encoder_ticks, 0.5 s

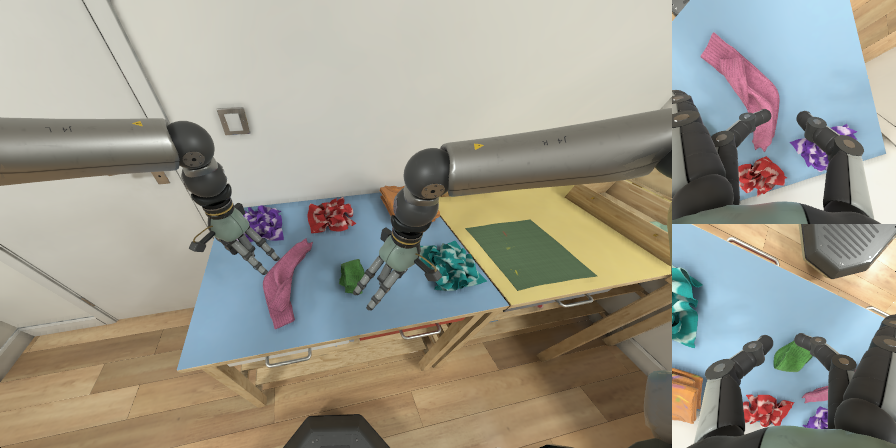R joints 117 34 -117 121 -70 14 48, 451 -154 925, 0 0 -100, -59 81 0, 24, tips 0 -22 145, 23 102 129, 0 20 147, -23 102 129. L joints 119 41 -122 105 -73 18 34, 527 244 943, 0 0 -100, 46 89 0, 29, tips 0 24 145, 23 -101 131, 0 -23 147, -23 -103 129. Torso joints 682. Base. Camera 138 -2 1413, 73 -2 -69, -3 -100 0
3381,2436,721,3421,1254,2203,2592,24,0,-22,145,23,102,129,0,20,147,-23,102,129,3408,2510,662,3246,1221,2251,2432,29,0,24,145,23,-101,131,0,-23,147,-23,-103,129,682,0,0,2048

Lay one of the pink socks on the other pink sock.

3380,2435,721,3420,1254,2202,2591,24,0,-22,145,23,103,129,0,21,146,-23,103,129,3422,2599,677,3335,1185,2225,2670,30,0,24,145,23,-104,128,0,-23,147,-23,-102,130,682,0,0,2048
